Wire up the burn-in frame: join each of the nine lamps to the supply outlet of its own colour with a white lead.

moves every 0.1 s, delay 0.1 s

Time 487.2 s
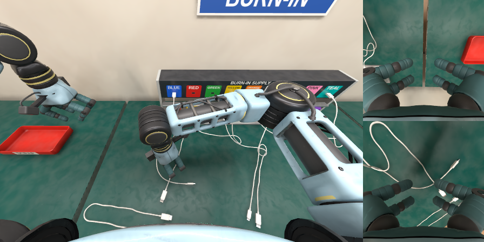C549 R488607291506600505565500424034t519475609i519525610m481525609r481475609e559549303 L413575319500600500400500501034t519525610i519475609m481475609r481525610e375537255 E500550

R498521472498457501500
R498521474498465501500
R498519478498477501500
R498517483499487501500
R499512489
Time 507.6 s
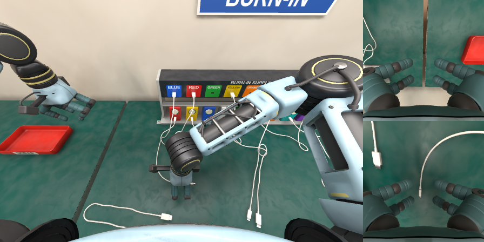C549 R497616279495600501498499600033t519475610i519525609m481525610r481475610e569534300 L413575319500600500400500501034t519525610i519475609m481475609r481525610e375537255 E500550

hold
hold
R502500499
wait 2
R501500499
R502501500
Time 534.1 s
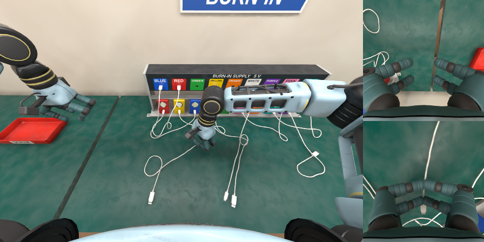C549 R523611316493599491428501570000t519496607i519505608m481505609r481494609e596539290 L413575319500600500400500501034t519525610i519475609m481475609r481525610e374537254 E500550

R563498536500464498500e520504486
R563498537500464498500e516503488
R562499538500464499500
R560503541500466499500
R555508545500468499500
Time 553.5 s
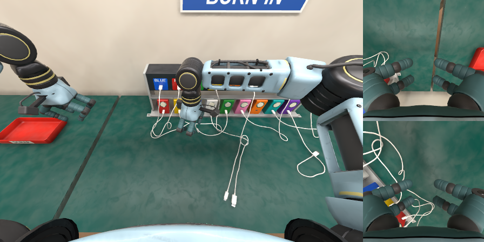C549 R509596318509600496464500407034t519475610i519525609m481525610r481475610e577534298 L413575319500600500400500501034t519525610i519475609m481475609r481525610e375537255 E500550

R490520467500452502500
R489520467500452503500
R489520467500452503500
R490520468499452503500
R490521467499452502500e494511504
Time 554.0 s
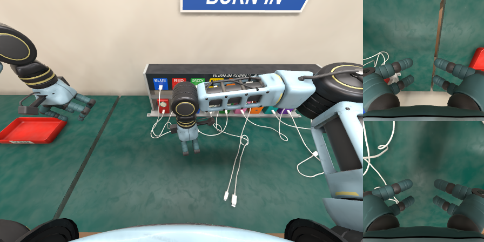C549 R505603307507600501522500402034t519475610i519525609m481525610r481475610e577537299 L413575319500600500400500501034t519525610i519475609m481475609r481525610e375537255 E500550

R490520468499452502500e492507503
R490519469499454501500e491508504
R491517472499458501500e490507503
R493514476499466500500
R495512482500474500500
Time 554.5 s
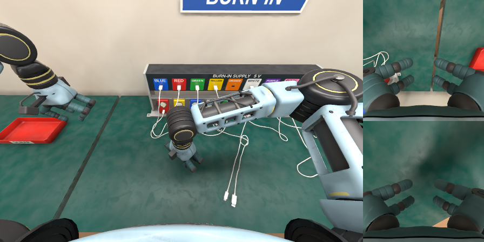C549 R501611296504600504574499433034t519475610i519525609m481525610r481475610e574540300 L413575319500600500400500501034t519525610i519475609m481475609r481525610e375537255 E500550

R497507488500483500500
hold
hold
hold
hold
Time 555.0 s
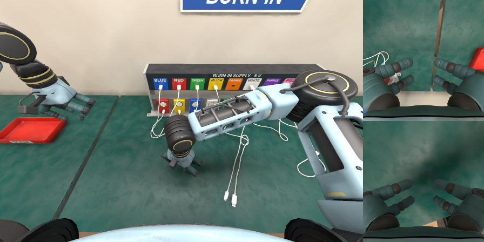C549 R499613293503600504586499449034t519475610i519525609m481525610r481475610e571541301 L413574319500600500400500501034t519525610i519475609m481475609r481525610e375537255 E500550

B500499500
B497493500
B493480500
B488466500
B484454500
B481446500
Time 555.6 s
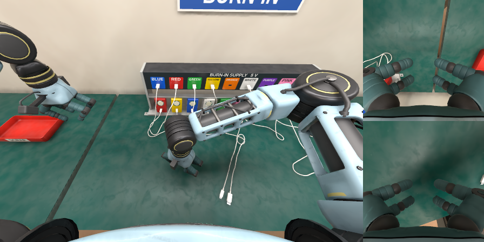C550 R501613292504600504586499449034t519475610i519525609m481525610r481475610e574541300 L414575318501600500400501501034t519525610i519475609m481475609r481525610e377536254 E500550

B480442500
B480443500
B481448500
B484456500
B489468500
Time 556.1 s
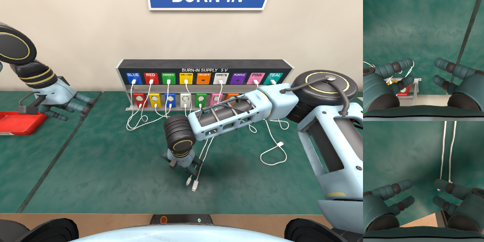C549 R499613293503600504586499449034t519475610i519525609m481525610r481475610e572541300 L413574319500600500400500501034t519525610i519475609m481475609r481525610e376537254 E500550

B494483500
hold
hold
hold
hold
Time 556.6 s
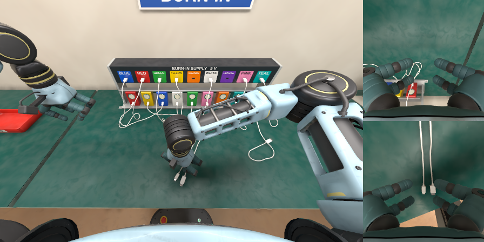C549 R499613293503600504586499449034t519475610i519525609m481525610r481475610e572541301 L413575319500600500400500501034t519525610i519475609m481475609r481525610e375537255 E500550

hold
hold
hold
hold
hold
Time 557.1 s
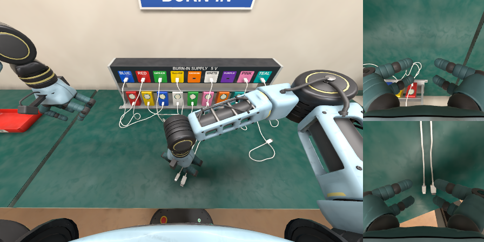C549 R499613293503600504586499449034t519475610i519525609m481525610r481475610e571541301 L413574319500600500400500501034t519525610i519475609m481475609r481525610e375537255 E500550

hold
hold
R502507499501500500500t500509499i500495500m500491499r500509499
R502516499502500499500 L501499499
R502526499503500499500t500506499i500495500m500494499r500506499
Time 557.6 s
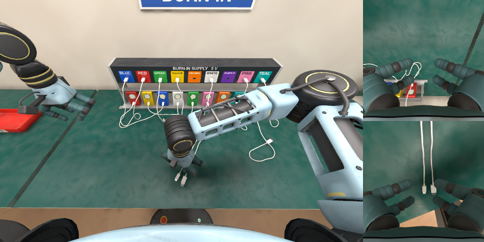C549 R499614293503600504586499449027t519479610i519523609m481522610r481479610e571542301 L413574319500600500400500501034t519525610i519475609m481475609r481525610e375537255 E500550

R502531500503500499500t500503500i500495500m500496500r500504500
R502530500503500499500t500501499i500498499m500498499r500502499
R502525500503500499500t500504498i500494497m500494497r500506497
R502519499t500501499i500498499m500498499r500502499
R501515499t500500501i500499501m500500501r500500501
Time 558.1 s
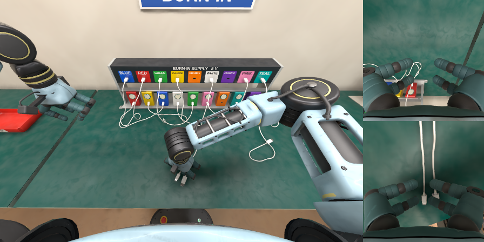C549 R500625293505600508586499449015t519485608i519516608m481514608r481486608e568547302 L413574319500600500400500501034t519525610i519475609m481475609r481525610e375537255 E500550

R501511499
R501508499i500500501r500498501
hold
Rm500502501
hold
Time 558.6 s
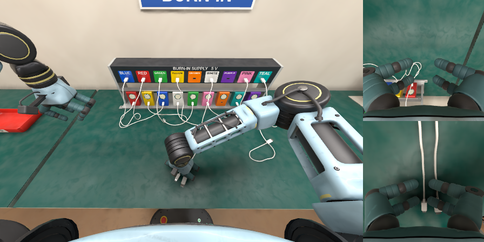C549 R500629293505599508586500449016t519484609i519516609m481515609r481485608e568548302 L413574319500600500400500501034t519525610i519475609m481475609r481525610e375537255 E500550

hold
Rt500505500i500495500m500496501r500504501
R501499498
Rt500505500i500495500m500496501r500504501
Rt500505500i500495500m500495500r500505500
R501500499t500505500i500495500m500495500r500505500
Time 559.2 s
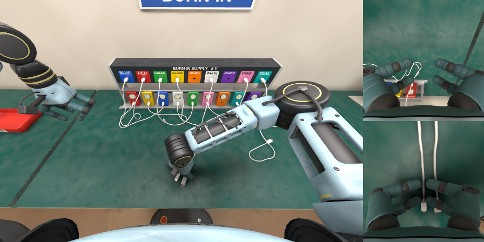C549 R500629293505600508586500449006t519489609i519511609m481511609r481488609e568548302 L413574319500600500400500501034t519525610i519475609m481475609r481525610e375537255 E500550

Rt500505500i500495500m500495500r500505500
Rt500504500i500495500m500495500r500505500
Rt500502498i500498498m500498498r500502498
Rt500503498i500495497m500496497r500505497
R501500499m500495497
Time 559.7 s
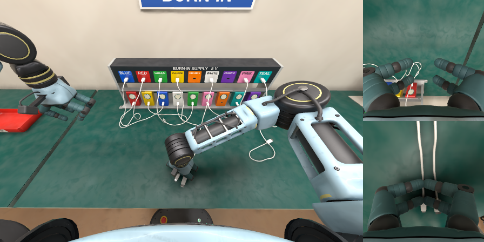C549 R500629293505599508586500449000t519494609i519507609m481506609r481493609e568548302 L413574319500600500400500501034t519525610i519475609m481475609r481525610e375537255 E500550

R501496499t500503498i500495497m500496498
R501492499
R501486499t500503498m500496498
R501482499t500504498i500494496m500495497r500505497
R501480499t500504497m500495496r500505496
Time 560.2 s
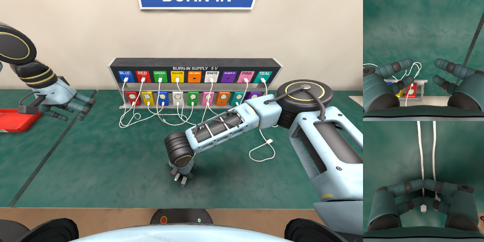C549 R500626293505599509586500449000t519495609i519506609m481505609r481494609e568547302 L413574319500600500400500501034t519525610i519475609m481475609r481525610e375537255 E500550

R501481500t500504497i500493495m500494496r500506496
R501487499t500505497m500494495r500507495
Rt500505496i500492494m500493494
R501497499r500508494
Rt500506495i500491493m500492493
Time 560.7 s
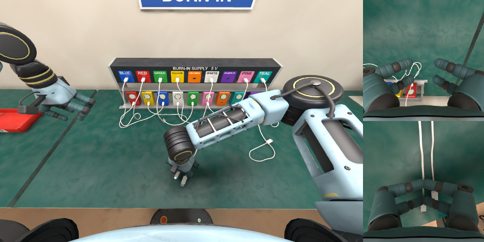C549 R500621293505599509586500449000t519495609i519506609m481505609r481494609e569545301 L413574319500600500400500501034t519525610i519475609m481475609r481525610e375537255 E500550

Ri500490493m500491493r500509493
Ri500490492
R501498499t500507495i500489492m500490492r500510492
R502490500500502500500i500489491m500490491r500511491
R504481503500505500500m500489491
R511477510500513500500t500508494i500488490m500489490r500512490e513486496
R518478518500523500500m500488490
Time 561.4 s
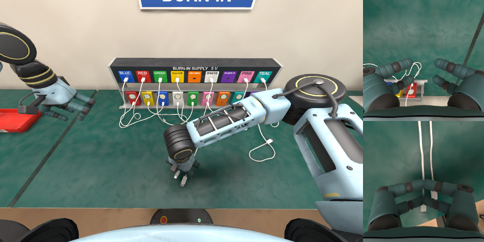C549 R501617293506599508584500446000t519495608i519506609m481505609r481494609e571542301 L413574319500600500400500501034t519525610i519475609m481475609r481525610e375537255 E500550

R525484526500532500500t500508493i500487489m500488489r500513489
R530489532501539500500m500487488
R533493534501542500500t500509493i500486488r500514488
R534495535501544500500i500486487m500486487r500514487
R535497535500545499500t500509492i500485487e526498490
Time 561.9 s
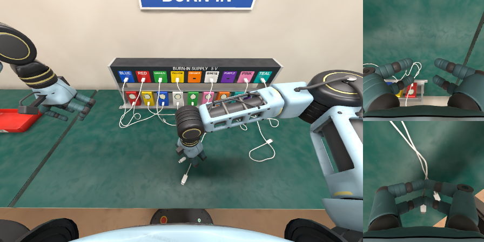C549 R511612304509599505552500415000t519496608i519506609m481505609r481494609e582541297 L413575319500600500400500501034t519525610i519475609m481475609r481525610e375537255 E500550

R535498536500545499500t500510492i500485486m500485486r500515486
R535498536500545499500i500484486
R535498536500544499500t500510491i500484485m500484485r500516485
R535497535501544500500
R535497535501544500500t500511491i500483484m500483484r500517484
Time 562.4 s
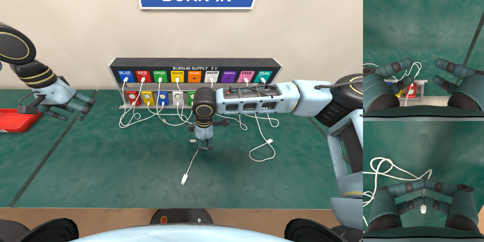C549 R524611318511599499494499400000t519496608i519505608m481505609r481494609e590541294 L413574319500600500400500501034t519525610i519475609m481475609r481525610e375537255 E500550

R535497535501544499500t500511490m500483483r500517483e513501493
R535498536500545499500i500482483e509501495
R535498536500545499500t500512490i500482482m500482482r500518482e507501496
R535498536501545500500t500512489m500482481r500518481e505500497
R535498535501544500500i500481481r500519481
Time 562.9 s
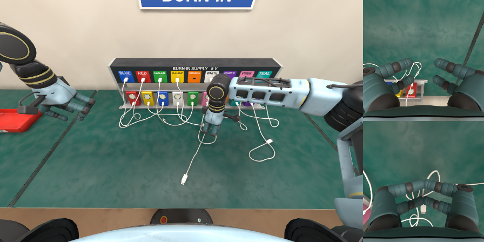C549 R538610332508599493438499421000t519496608i519505608m481505609r481494609e594542291 L413574319500600500400500501034t519525610i519475609m481475609r481525610e375537255 E500550

R535497536501544500500m500481480r500519480
R535498536500544499500t500513488i500481480m500481479r500519479
R535500538500544499500i500480479m500480479r500520479
R533504541500542499500m500480478r500520478
R530509545501538499500t500513487i500480478
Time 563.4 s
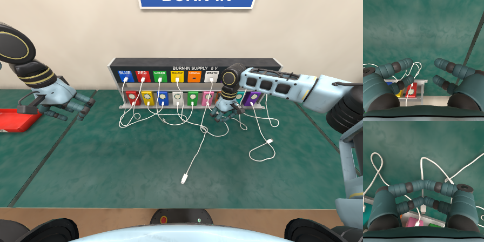C549 R551610346503599489405500470000t519496608i519505608m481505609r481494609e594543292 L413574319500600500400500501034t519525610i519475609m481475609r481525610e374537255 E500550

R522514544501528499500t500514487m500479477r500521477
R514518540501518500500
R507517532i500479477
R503515523
R501510514
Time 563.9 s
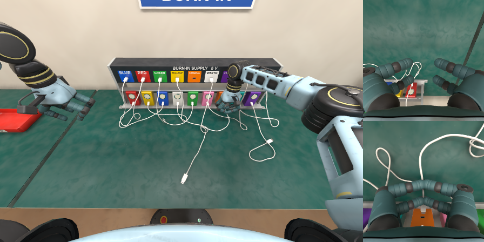C549 R558614361500599487400500501000t519496607i519505608m481505609r481494609e585548296 L413574318500600500400500501034t519525610i519475609m481475609r481525610e374537254 E500550

R500506508
R500503503
hold
hold
hold
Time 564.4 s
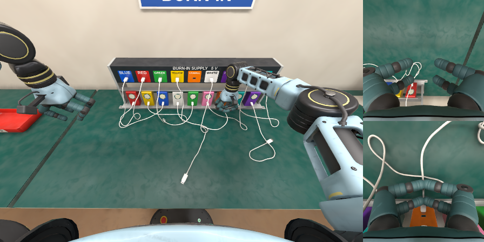C549 R559617365500599488400500501000t519496607i519505608m481505609r481494609e580550298 L413574318500600500400500501034t519525610i519475609m481475609r481525610e375537254 E500550

hold
hold
hold
R500499498
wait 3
R501500501
R501501503
R500502505
R500502506
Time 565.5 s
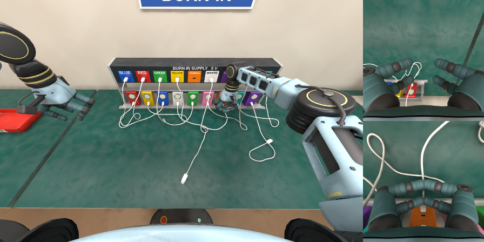C549 R558618366500599488400500501000t519496607i519505608m481505609r481494609e579551299 L413574318500600500400500501034t519525610i519475609m481475609r481525610e375537254 E500550

R500502505
R501502505
R501502504
R501501503
R501500503
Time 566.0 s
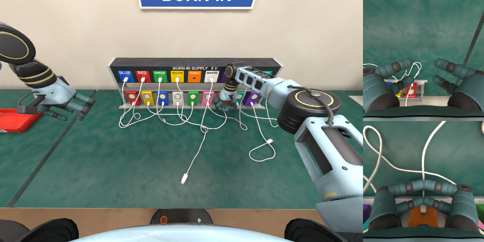C549 R559619368500599488400500501000t519496607i519505608m481505609r481494609e575552300 L413574318500600500400500501034t519525610i519475609m481475609r481525610e375537255 E500550

R500499504
R500499505
R500499506
R501499506m500479476r500521476
R501499506
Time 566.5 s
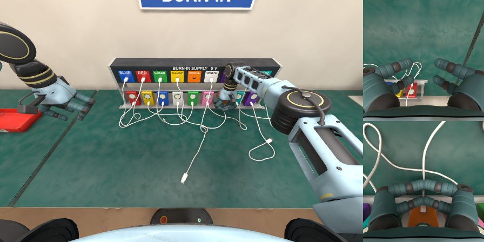C549 R558619370500599488400500501000t519496607i519505608m481505609r481494609e572553302 L413574319500600500400500501034t519525610i519475609m481475609r481525610e375537256 E500550

hold
hold
hold
hold
hold
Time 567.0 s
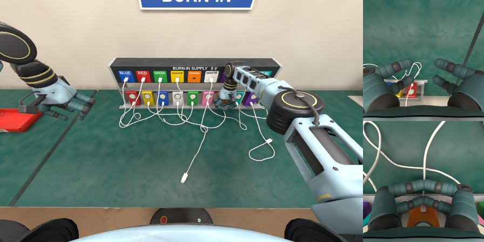C549 R559618371500599489400500501000t519496607i519505608m481505609r481494609e569554302 L413574319500600500400500501034t519525610i519475609m481475609r481525610e375537256 E500550

R500500502
Ri500480478m500480476
R500500501t500506493i500487486m500487485r500514485
R500500500t500491500i500504497m500504496r500496496
R500500499t500484502i500518501m500518500r500483500
Rt500481502i500520502m500521501r500480501
R501500497t500486502i500516503m500521503r500479503
R501498495m500509501r500489501
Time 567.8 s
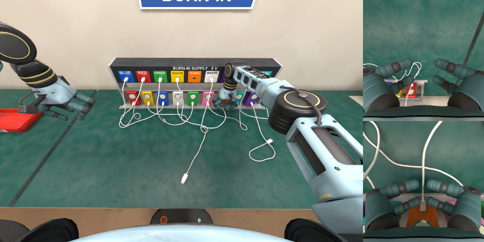C549 R558619370500599489400500501019t519482609i519517608m481517608r481483608e570554301 L413574319500600500400500501034t519525610i519475609m481475609r481525610e375536255 E500550

R501496489m500502500r500497500e516492496
R501494483501500500500e528487493 Le500498500
R500492472501499500500r500500501
R499489461501496500500
R493487450500488500500
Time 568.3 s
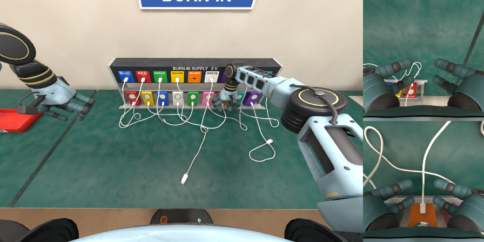C549 R558618366500599490400500501033t519475609i519525610m481525609r481475609e579550299 L413574318500600500400500501034t519525610i519475609m481475609r481525610e375537254 E500550

R487487443500478501500
R480490443500468501500e533487481
R475493447500461501500e522489486
R472496454500456501500
R470498458500453500500
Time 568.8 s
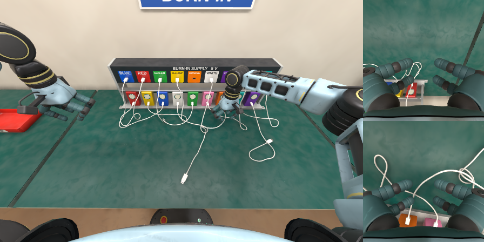C549 R551614345503600492406501467033t519475609i519525610m481525609r481475610e596543290 L413574319500600500400500501034t519525610i519475609m481475609r481525610e374536255 E500550

R469499461500452500500
R469499462500452501500
R470499462499452501500e496496502
R470499462499452501500
R470499463499452501500
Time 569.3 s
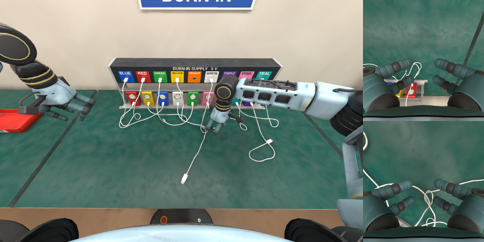C549 R541613332507600496439501421034t519475609i519525610m481525609r481475610e597543290 L413575319500600500400500501034t519525610i519475609m481475609r481525610e375537254 E500550

R470499463500453501500
R470499463500453501500
R471500463500453501500e490497506
R471500463499453501500e488496507
R471500463499452501500
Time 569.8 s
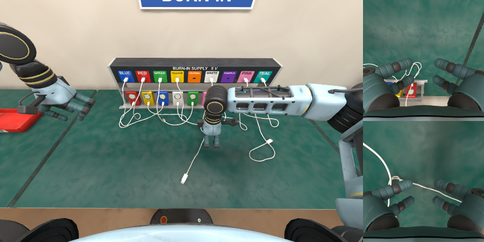C549 R527613317508600501505501400034t519475609i519525610m481525609r481475610e593541292 L413574319500600500400500501034t519525610i519475609m481475609r481525610e375536255 E500550

R471500463499452501500
R471500463499453501500
R470501462499453501500
R471502462499454501500
R473504465499460501500e477501510
